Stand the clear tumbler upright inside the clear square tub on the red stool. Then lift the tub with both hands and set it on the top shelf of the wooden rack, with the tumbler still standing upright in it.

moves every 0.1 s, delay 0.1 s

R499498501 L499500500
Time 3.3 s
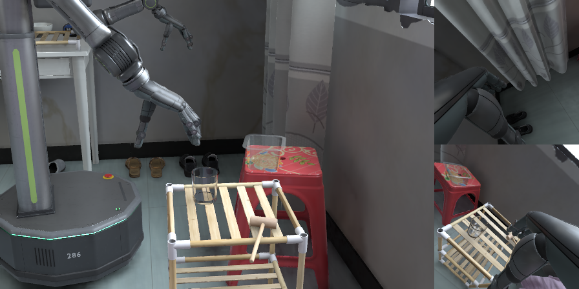C520 R471611554500600500595500530114t518487647i525624648m505625649r485625645l467623622e390500562 L454611878500600500405500470114t518513647i525376648m505375649r485375645l467377622e347580864

hold
Ri501500500r500488501l500497501
Ri502500500m502500500r500451492l502474508 L499499501
R499499500i503500500r502430465l507437495
Rm502500500r503440437l509428462
Rr503472444l506453446
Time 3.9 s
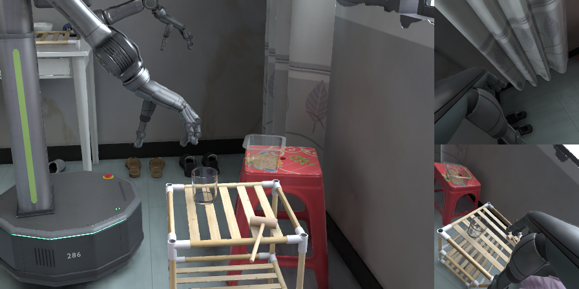C520 R471611554500600500595500530114t518487647i528624649m506625649r486562624l471575626e390500562 L454611878500600500405500470114t518513647i525376648m505375649r485375645l467377622e347580865

Rm501500500l502486457
Rl499502481
Rl500502494
Rl501501497 Lt508496502i500496499m500499500
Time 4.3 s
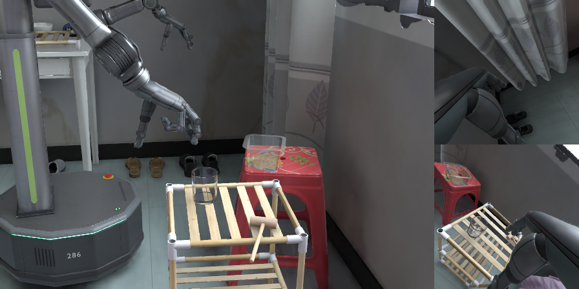C520 R471612554500600500595500530114t518487647i528624648m508625649r488547579l474546574e390500562 L454611878500600500405500470114t518513647i525376648m505375649r485375645l467377622e347580865

Rl501500498 Lt544469501i502482492m500489498r500496499l500499500
Lt568433484i504466480m500473495r498486495l497495497
Lt560403460i506460471m500459486r496465483l492488492
Lt513397444i505472476m500457476r495465480l488481484
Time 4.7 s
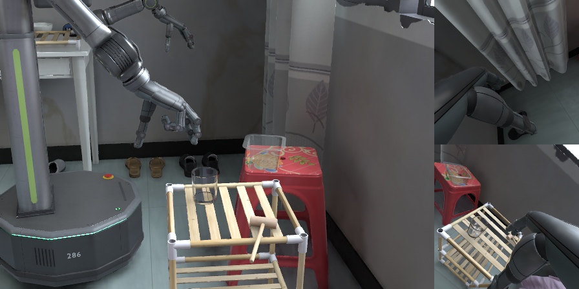C520 R471612554500600500595500530114t518487647i528624648m508625649r488547579l475546571e390500562 L454611878500600500405500470097t576469642i528352637m505356646r484365642l465375621e347580865

Lt479426456m501476484r496472479l489480481
Li501494493m501488489r498486487l494489487
Lt488489494i501495495m500494493r499492492l497495494
Ri500499500 Lt494496498
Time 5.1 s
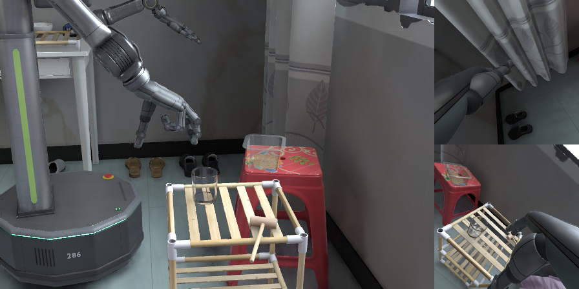C520 R471612554500600500595500530114t518487647i528624648m508625649r488547579l475546571e390500562 L454611878500600500405500470032t570379590i531334622m505322626r479330618l453355602e347580865

R499498502500500499500t500504501i500494501m500496500
R501498505500501497500t500507501i500493501m500493500 Li500497496
R504499510500503495500t500507501i500494500m500490500 Lt501500500i500497496l500500499
R507499515500506493500t500506500i500496500m500495500 Ll500499499
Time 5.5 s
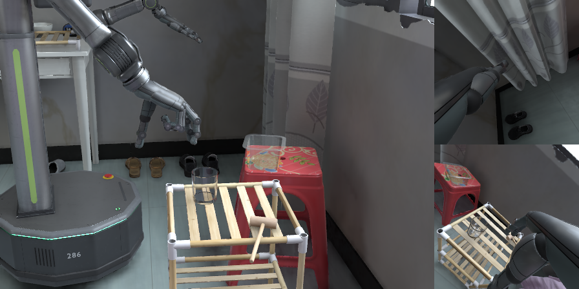C520 R471611554501600500595499530108t518492648i528617650m508619649r488547579l475546571e389500562 L454611878500600500405500470034t567376589i532332619m505318621r479327616l452354602e347580865

R511500520500508492500t500505500i500496500m500495500 Ll500500499
R514500525499510491500t500504500i500496500m500496500
R516501528499512492500t500504501i500498500m500497500r500501499l500500499 Lt498499500
R518502531500514494500t500515501i500493501m500492500r500501497l500500497
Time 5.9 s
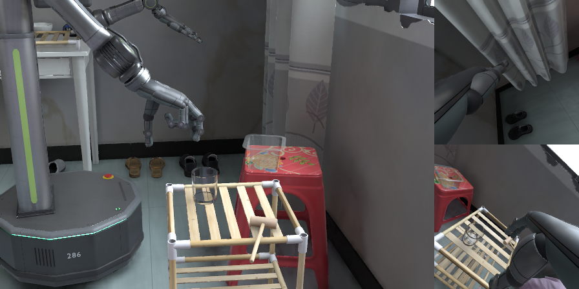C520 R476612561510599499597490521096t518498648i528612649m507613649r488547579l475546571e388501562 L454611878500600500405500470034t568377588i532332619m505318621r479327616l452354601e347580865

R518501531500515496500t500503500i500499500m500498500r500500499l501500500
R518501529500513498500t500509500i500495500m500495500r500500498l501500499 Lt501500500
R516500527500512500500t500492499i500503499m500504500r500500502l500500502
R517500526501511502500m500503500l500500501
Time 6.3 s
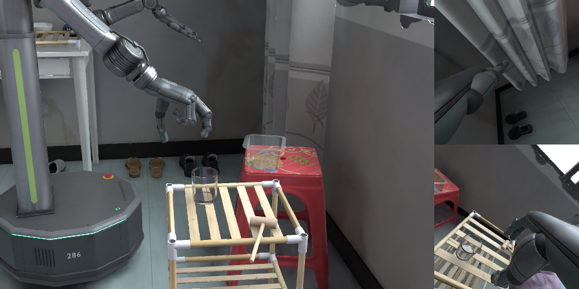C520 R483612570514599497599486506083t518507649i528608650m507608649r488548577l475546570e387506562 L454611878500600500405500470034t568377588i532332619m505318621r479327616l452354601e347580865

R518500528501511504500 Lt499500500
R520500530502510506500 Lt498499500
R521500531502509508500
R518500527503507509500 Lt499500500
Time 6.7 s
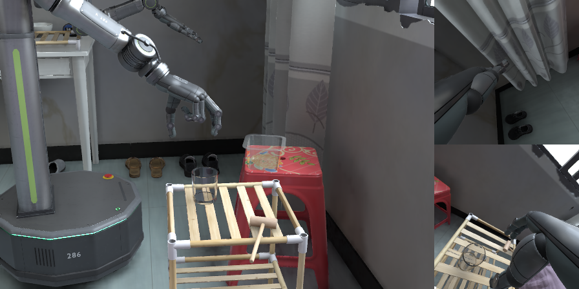C520 R489613578510599497599490494093t518500648i528611649m507611649r488548579l475546571e391514563 L454611878500600500405500470034t568377588i532332619m505318621r479327616l452354601e347580865

R515500523503505508500
R509499515502503506500
R505499509 Lt499500500
hold
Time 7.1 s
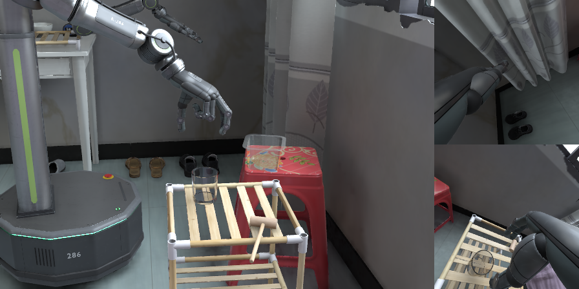C520 R493613585501600499599499488094t518500648i528611649m507611649r488548579l475546571e395520565 L454611878500600500405500470034t567377588i532332619m505318621r479327616l452354601e347580865

hold
hold
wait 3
R498497501
hold
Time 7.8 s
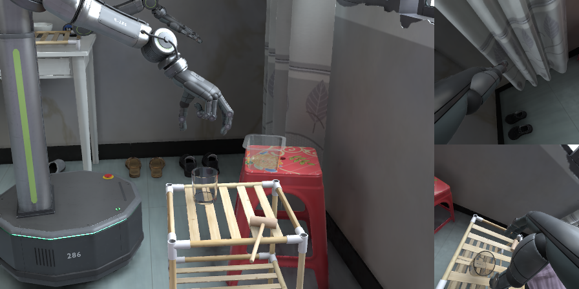C520 R494613586500600500599500487094t518500648i528611649m507611649r488548579l475546571e395520565 L454611878500600500405500470034t566377588i532332618m505318621r479327616l452354601e347580865

hold
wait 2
R499501500 L499502500
R499507500e500508500 L499508500e500509500
R499516500e501517500 L499517500e500518500
